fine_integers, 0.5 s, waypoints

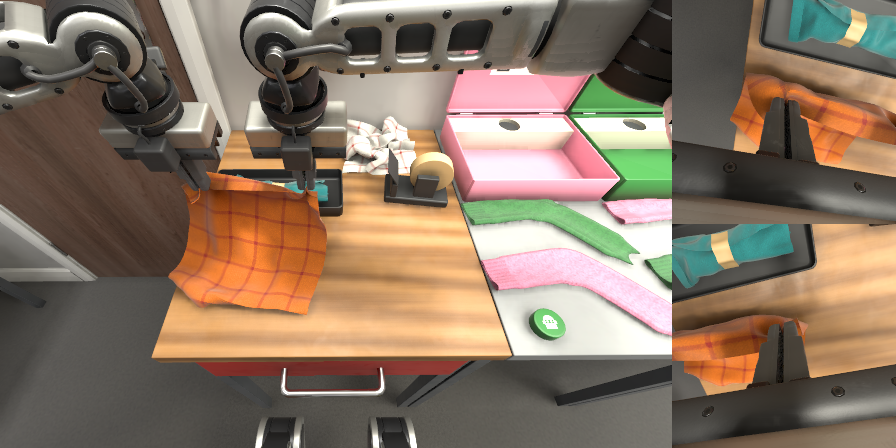R 432 44 950, 17 0 -98, 1 -100 0, 3. L 431 199 950, 18 0 -98, 0 -100 0, 2. Base. Head 0 52. Camera 115 0 1252, 62 0 -79, 0 -100 0
43204,4373,95035,-31286,-79,-2734,252,43097,19945,94974,-31246,-38,-2778,249,0,0,0,4,9075

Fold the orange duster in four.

42524,4305,96024,-31269,-86,-2897,511,42512,19856,95989,-31242,-45,-2816,466,-20,0,0,4,9081
